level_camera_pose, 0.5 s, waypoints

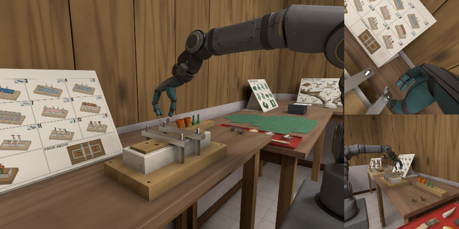R -23 104 593, -2 100 -1, -83 -1 56, 27, tips 13 20 104, 20 59 105, 6 59 105. Base. Camera 238, 0 18 98, 100 1 0
R494526398498600499417499556027t500500500i500500500m500500500 B500500500

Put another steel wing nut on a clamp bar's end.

R513515411498600500424499565027t500501500
